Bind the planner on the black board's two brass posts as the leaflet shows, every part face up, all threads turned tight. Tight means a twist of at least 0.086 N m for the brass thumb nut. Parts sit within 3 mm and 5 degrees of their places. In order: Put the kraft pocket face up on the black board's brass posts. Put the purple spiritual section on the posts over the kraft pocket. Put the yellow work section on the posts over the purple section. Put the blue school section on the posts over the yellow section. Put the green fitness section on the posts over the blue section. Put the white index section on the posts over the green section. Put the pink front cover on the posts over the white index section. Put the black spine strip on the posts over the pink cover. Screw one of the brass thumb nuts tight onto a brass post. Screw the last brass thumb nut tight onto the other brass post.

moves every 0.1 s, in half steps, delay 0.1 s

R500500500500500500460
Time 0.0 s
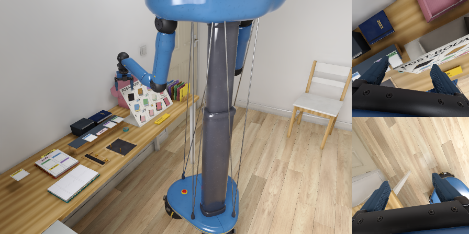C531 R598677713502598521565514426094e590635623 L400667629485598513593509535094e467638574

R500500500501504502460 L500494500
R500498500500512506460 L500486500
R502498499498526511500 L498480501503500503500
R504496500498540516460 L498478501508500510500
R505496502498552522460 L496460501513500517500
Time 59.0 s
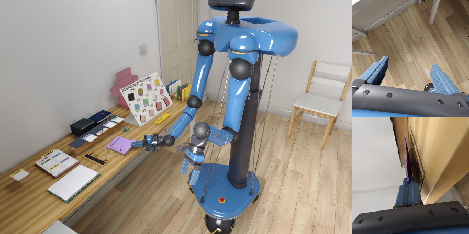C531 R420726544400509498509599509003e522684602 L504699442470589465463523590094e564690514

hold
R500500500
hold
hold
R505498502
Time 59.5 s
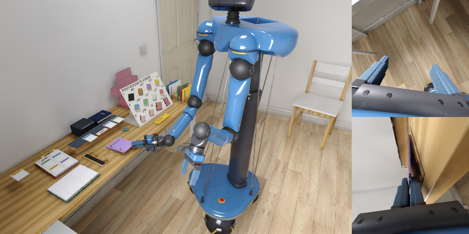C531 R420726545400509498509599509008e522684602 L504699442470589465463523590094e564690514

R513496506
R527496513
R542494520
R546490530494506500512
R541486540482514498500
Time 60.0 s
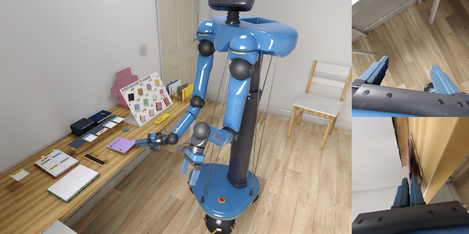C531 R427725548400509499509599508008e527687607 L504699442470589465463523590094e564690514

R529484549466522496500
R515484556452530493500
R508482561445536491500
R507482564443540490500
R505484564443540490500
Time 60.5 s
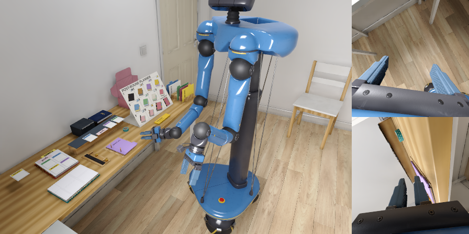C531 R433720563404520519512593466020e534689615 L504699442470589465463523590094e564690514

R507486562443540490500
R508484561441540491500
R508484559441540491500
R508486559443538490500
R507484557443538492500
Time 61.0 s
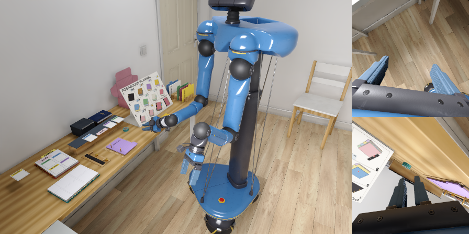C531 R435716580418545535497558419020e535690620 L504699442470589465463523590094e564690514

R509484557443540492500
R509484557443540490500
R508484555441540491500
R507484553441538491500
R509484552441538492500
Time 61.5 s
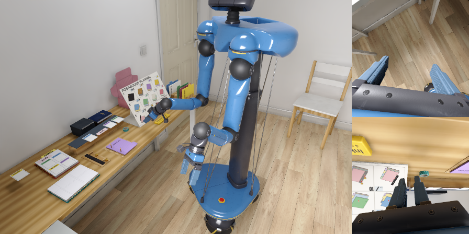C531 R437712595436571529466508406020e536691624 L504699442470589465463523590094e564690514

R509482550443540492500
R506480549443538490500
R506480549441538491500
R509480550441538491500
R506478549441538491500
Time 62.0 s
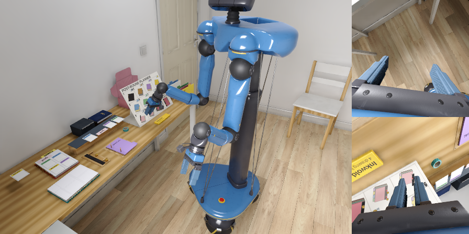C531 R440706610450587504433465434020e537691628 L504699442470589465463523590094e564690514

R506478549443538490500
R506476549443538490500
R506474549441538491500
R504474550441538491500
R505472552442538488500
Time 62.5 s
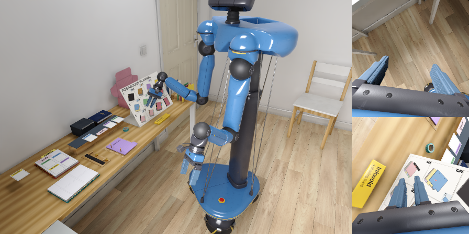C531 R441700624454584472414449489020e537691631 L504699442470589465463523590094e564690514

R507468553442536484500
R506466555442534482500
R507466557442534482500
R509464557443534481500
R508466555446532482500
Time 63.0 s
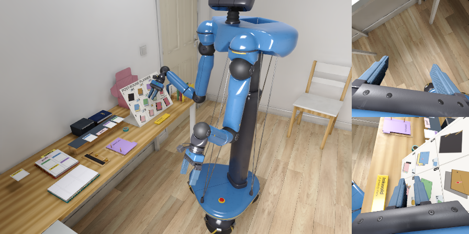C531 R443691639451567444414474543020e533690636 L504699442470589465463523590094e564690514

R505470547454526486500
R504480533468518489500
R503488518483510494500
hold
hold
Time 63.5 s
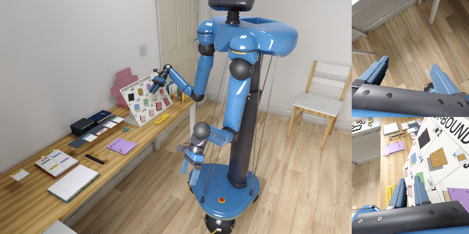C531 R445685649447553434422500563020e530690641 L504699442470589465463523590094e564690514

R500500500500500500500
hold
B498499500
B494497500
B488494500
R503498501 B482491500
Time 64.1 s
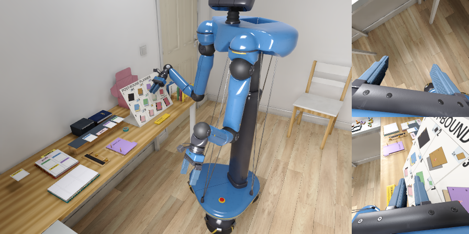C531 R445685649447553434422500563020e531690642 L504699442470589465463523590094e565690515

B476488500
B470485499
B465483499
B461481500
B457478500
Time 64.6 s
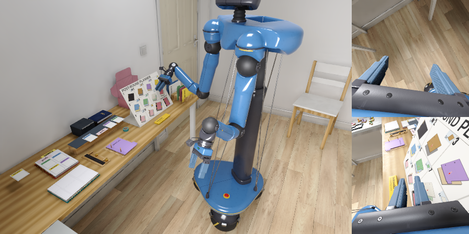C531 R457685661447553434422500563020e543690653 L516699454470589465463523590094e577690526

B453476499
B450475499
B447474500
B446473500
B445473499
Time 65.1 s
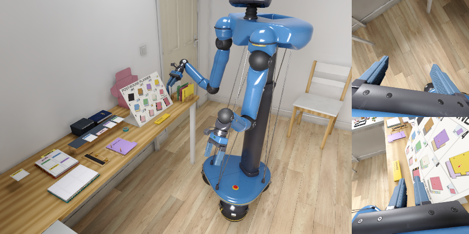C531 R479685681446553434422500563020e565690674 L538699474470589465463523590094e599690547

B444472499
B444472499
B445473500
B447474500
B449474499
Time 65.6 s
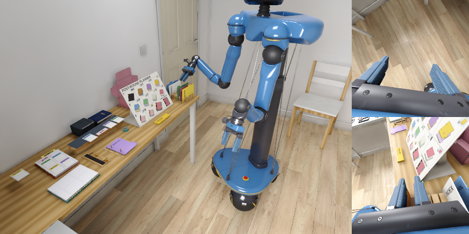C531 R505685705446553434423500563020e591690697 L563699498470589465463523590094e624690570

B451476499
B455478500
B459480500
B464482499
B468484499
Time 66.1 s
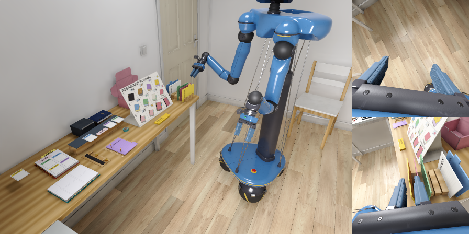C531 R527685726446553434423500563020e612690717 L585698518470589465463523590094e645690590

B474487500
B480490500
B486493500
B491495500
hold
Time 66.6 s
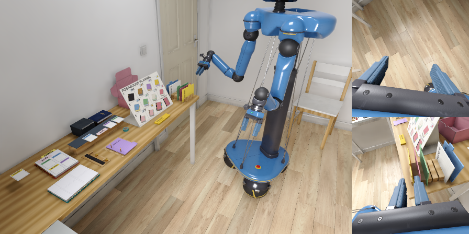C531 R538685736446553435423500564020e623690728 L595698529469589465464523590094e656690600

hold
hold
hold
hold
hold
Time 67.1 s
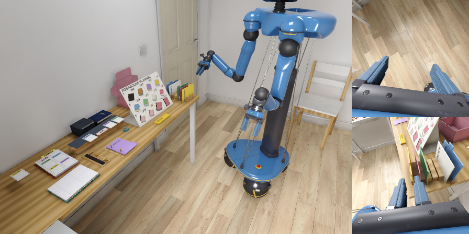C531 R538685736446553435423500564020e624690728 L595699529470589465464523590094e657690601

R502516499
R498534494500498500500
R493548488500496500500
R489552483500496500500
R488542481
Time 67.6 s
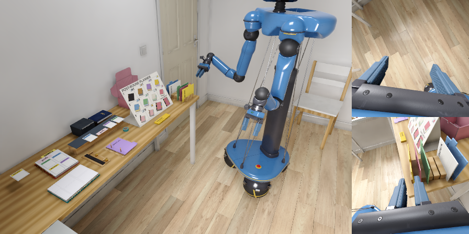C531 R538691735447553434422500562020e626690727 L596699529470589465464523590094e657690601

R490524485
R495510491
hold
R500500500
hold
hold
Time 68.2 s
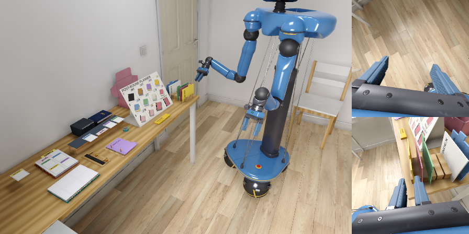C531 R535698732448553433421500562020e627690725 L596699529470589465464523590094e657690601

hold
R500498500
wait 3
R495506498
R489514494500502500500
R484518487
R483520483500502500500
R484516487
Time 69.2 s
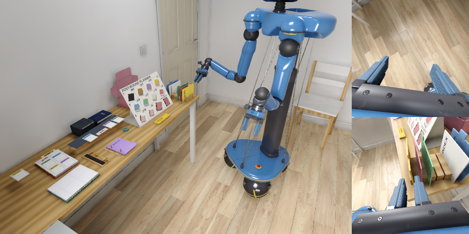C531 R533700730447553434422500562020e627690724 L596699529470589465464523590094e657690601

R489512489
R487514483
R483516479
R483518477
R483516479
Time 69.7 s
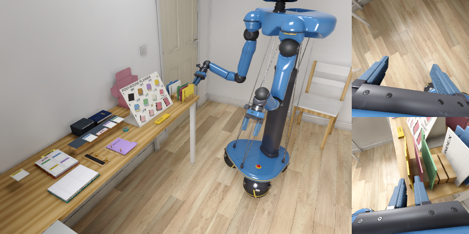C531 R529705725447553434422500563020e627690723 L596699529470589465464523590094e657690601

R487512483
R493508492
R497504497
hold
R500498500
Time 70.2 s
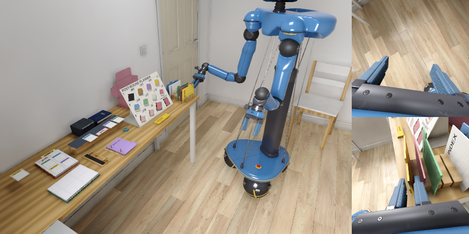C531 R526708722447553434422500563020e626690723 L596699529470589465464523590094e657690601

R500498500500500500480
hold
hold
hold
hold
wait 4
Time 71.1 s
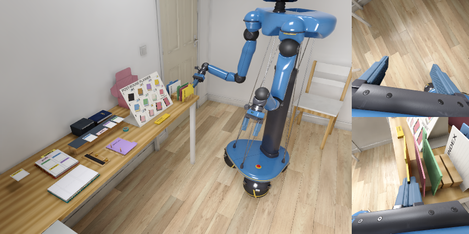C531 R526708722447553434422500563003e626690723 L596699529470589465464523590094e657690601

hold
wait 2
R500492500
R500480500
R500464500
R502448499
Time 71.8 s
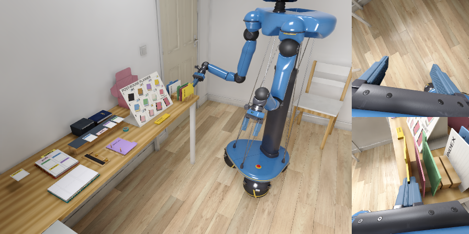C531 R526705722447553434422500563003e626690723 L596699529470589465464523590094e657690601

R500424500
R499410498501498502500
R500414489510494503500
R502426478522488507500
R500454461537480512500
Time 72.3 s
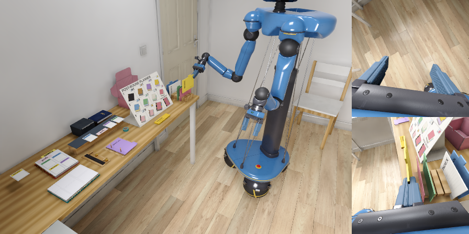C531 R526684720448556436420495560003e620689726 L596699529470589465464523590094e657690601

R500482449549472516500
R501496442555468520500
R501502442557468521500
R499506442559466520500
R496506446561466519500
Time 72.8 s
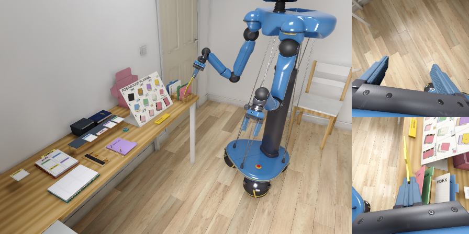C531 R526681706452576456412459524003e614688722 L596699529470589465464523590094e657690601

R493506449560466518500
R492508452560466518500
R493510453560466518500
R493510453560468518500
R491508454560466518500
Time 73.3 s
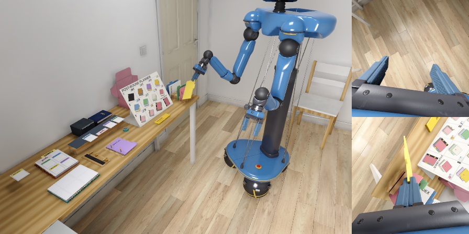C531 R524683691447584488422447466003e612688712 L596699529470589465464523590094e657690601

R491508454560466518500
R489510455560466516500
R489510455561466513500
R490510457561466513500
R490512457561466513500
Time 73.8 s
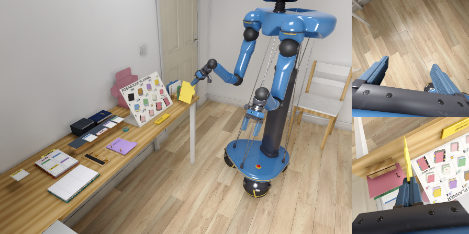C531 R521686678434574516449472419003e615688704 L596699529470589465464523590094e657690601

R489512455561466513500
R488512453563466512500
R488518453562466511500
R490524452561466509500
R490528452560466507500
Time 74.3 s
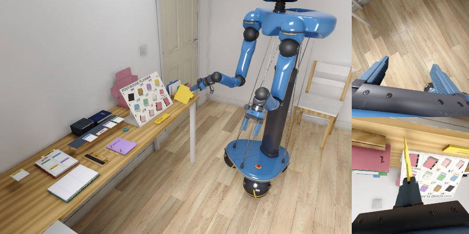C531 R518690665419551530479524405003e619688700 L596699529470589465464523590094e657690601

R490528450562466506500
R491528448563466508500
R491530448563466508500
R491534450562466506500
R491536448562466506500
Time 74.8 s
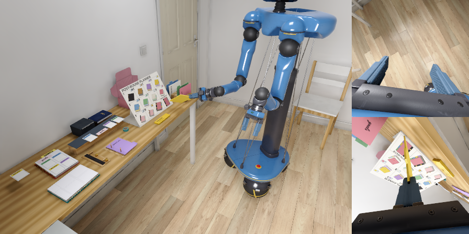C531 R515699651407527526503575434003e621688698 L596699529470589465464523590094e657690601

R493538447562468506500
R493540447562470506500
R493538449560470505500
R495536453555472505500
R496528463542478503500
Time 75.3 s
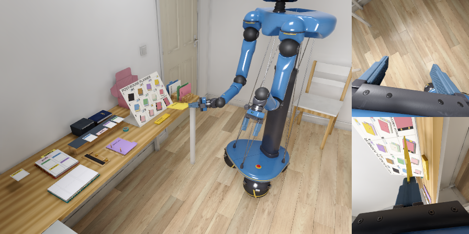C531 R513710637401511507510599490003e619687694 L596699529470589465464523590094e657690601

R498516477527486503500
R498506490513494501500
R501502497504498500500
hold
hold
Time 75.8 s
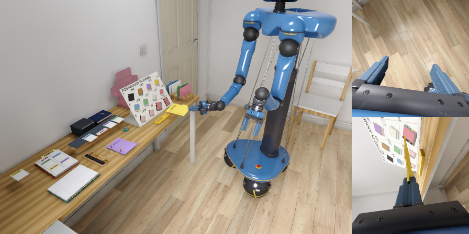C531 R512713632400509500509599509003e618686693 L596699529470589465464523590094e657690601

hold
B502501500
B505502500
B508504500
B511506500
B515508500
